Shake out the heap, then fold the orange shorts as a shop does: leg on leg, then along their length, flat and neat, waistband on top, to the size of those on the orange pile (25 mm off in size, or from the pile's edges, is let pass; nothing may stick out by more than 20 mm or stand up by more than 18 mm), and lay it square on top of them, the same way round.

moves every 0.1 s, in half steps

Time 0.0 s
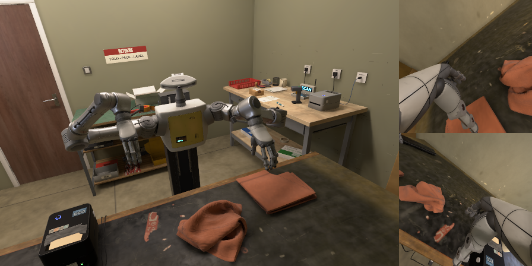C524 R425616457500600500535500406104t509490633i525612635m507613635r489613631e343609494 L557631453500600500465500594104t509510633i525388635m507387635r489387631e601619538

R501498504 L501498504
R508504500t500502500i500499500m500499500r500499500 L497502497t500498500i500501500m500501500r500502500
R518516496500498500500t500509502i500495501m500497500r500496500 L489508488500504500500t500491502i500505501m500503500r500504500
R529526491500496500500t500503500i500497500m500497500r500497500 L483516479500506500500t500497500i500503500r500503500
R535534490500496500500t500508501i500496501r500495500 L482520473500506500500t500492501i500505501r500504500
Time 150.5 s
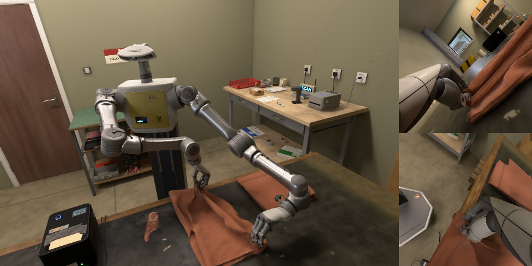C524 R484684485460591488587541525000t518546633i526563637m507561636r488559631e399604469 L543683396455579459576558530001t518455632i525437636m506439635r489439631e542631490

R499498502501502496500t497485503i498497497m500502499r501507500 Lt497518504i499500499m501493501r500494500
R496498501501502494500i499498498r500503500 L497496507t499508501i500499499m500497500r500498500
R497498503501502494500t499491500i499504499m500506500r500505500 Lt499505500i500495500m500495500r500495500
R497498503501500496500t500500499i500503500m500502500r500501500 Lt500499500i500497500m500499500r500498500
R499498502501500496500t500499500i501505501m500504500r500503500 Lt500502500i500495501m500496500r500495500
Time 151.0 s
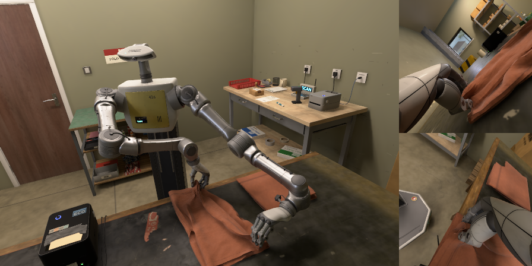C524 R484684485464593490589537524012t516535634i524563635m507564635r489564631e396606468 L543684396455579459576558530016t516466635i525434635m507433635r489433631e542631490

R498498500501502496500i501504501 Lt500501500m500498500r500498500
R498498500501502496500t499496500i500506501m500506500r500506500 L497496505t499505500i500495500m500495500r500495500
R499498502503502493500t500499499i500502500m500502500r500502500 L499494506t500501500i500499500m500499500r500499500
R503498505502502489500t499496500i500504500m500504500r500504500 L502494508501498498500t499504500i500497500m500496500r500496500
R508496508503504487500t500499500i500501500m500501500r500501500 L504494509503498495500t500501500i500499500m500499500r500499500
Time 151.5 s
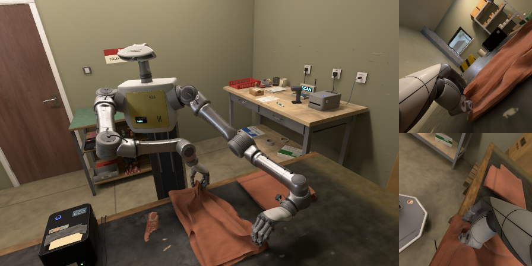C524 R485684485470595492592531523022t515532634i525569635m507570635r489570631e393608468 L544684397456580460576557531025t515470634i525429636m507428635r489428631e543631491

R515496511503504487500t499496500i500505500m500504500r500505500 L509494510503498493500t499504500i500496500m500496500r500496500
R520498514503504485500t500498500i500502500m500501500r500502500 L515492513503498493500t500501500i500499500m500499500r500499500
R524498515503504485500t499495500i500505500m500504500r500505500 L518494514503496495500t500503500i500497500m500497500r500497500
R526498514503504485500t500498500i500501500m500501500r500501500 L520494514503496495500t500501500i500499500m500499500r500499500
R524498515503504485500t499497500i500503500m500504500r500503500 L522494513501496496500t500502500i500498500m500498500r500498500
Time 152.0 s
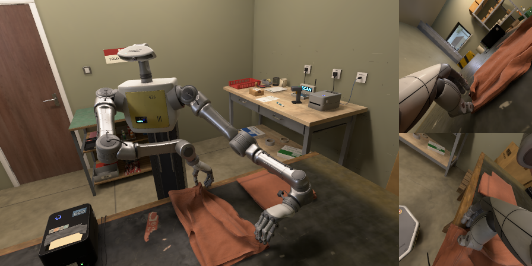C524 R492684489482598496596519520030t515528634i525574635m507573635r489574631e392613469 L550683399461583461578553534031t515473634i525426636m507425635r489425631e545632494

R520496516503504485500t500499500i500501500m500502500r500501500 L522494513501498496500
R515496511503504485500t500497500i500503500m500503500r500503500 L517492512503498495500t500502500i500498500m500498500r500498500
R510494508503504487500t500498500m500501500 L513488511504496493500m500499500r500499500
R501490504502506489500i500502500m500501500e489502498 L509484512508494490500t500502500m500499500r500499500
R499480502502508491500t500498500m500501500r500501500e488492493 L507476513509494488500i500499500m500499500r500499500e520504532
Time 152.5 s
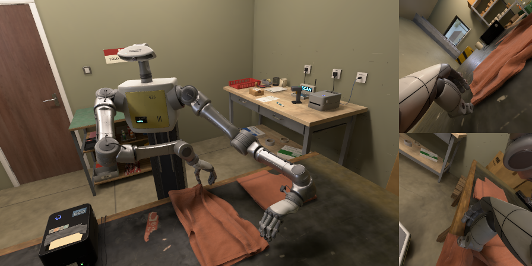C524 R495683491492600498598508517035t514525634i525577635m507576635r489577631e389618470 L554682401466586463579547538035t514475634i525424636m507424635r489423631e548633498

R496470501501510494500i500501500e488490493 L503464514511492485500i500499500e525502535
R496460501501510494500i500501500m500501500r500501500e488492493 L502454516511492485500t500501500i500499500m500499500r500499500e525500537
R496448501501510494500m500501500 L500444516511492487500i500499500m500499500r500499500
R494442499501510494500t500499500i500501500m500501500r500501500 L498438517511492487500t500501500i500499500m500499500r500499500
R491436498501510494500m500501500 L498434517511492487500t500501500
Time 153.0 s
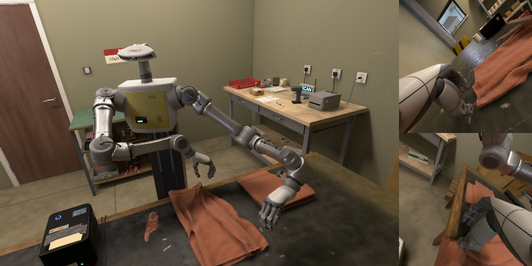C524 R495671490498600500600502508039t514523634i525578636m507578635r489579631e385615468 L556669405482594471581531549038t514476634i525422636m507422636r489421631e555632509

R491440498501508494500 L498440517509494488500
R494464499 L496462511
R499488502500502500500 L497484505
hold
hold
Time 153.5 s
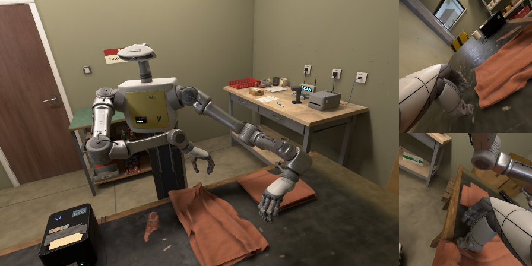C524 R494665489500600500600500504039t514523634i525578636m507579635r489579631e383613467 L556663406486596474582526551039t514477634i525422636m507422636r489421631e558630512

hold
R497498503
R495496503
hold
R497498503
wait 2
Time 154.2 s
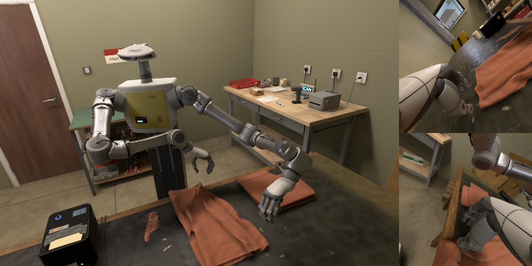C524 R494664490500600500600500504039t514523634i525578636m507579635r489579631e383613467 L556663406486596474582526551039t514477634i525422636m507422636r489421631e558630512

R482492492500502500500 L478498509503500497500
R464486480t500499500i500501500m500501500r500501500 L456500514505500497500
R452480468500504500500 L441502518507500496500
R447478465500506500500t500499500i500501500m500501500r500501500 L434504517507502494500t500501500i500499500m500499500r500499500
R444478462500506500500 L430504518509502494500
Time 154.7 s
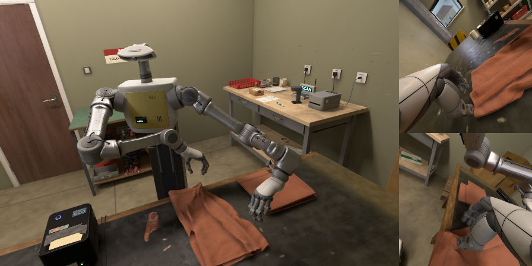C524 R487662485500600500600500502041t514522634i525579636m507579635r489580631e374610465 L548664409488597478582522552039t514477634i525422636m507422636r489421631e558632515

R443478458500506500500t500499500i500501500m500501500r500501500 L427508521511502495500
R439478450500508500500 L425510522511502495500
R436480447500508500500t500499500i500501500m500501500r500501500 L425510522511504493500
R436484445500508500500t500499500r500501500 L431512520513504493500
R437488443500508500500 L435514519513502493500
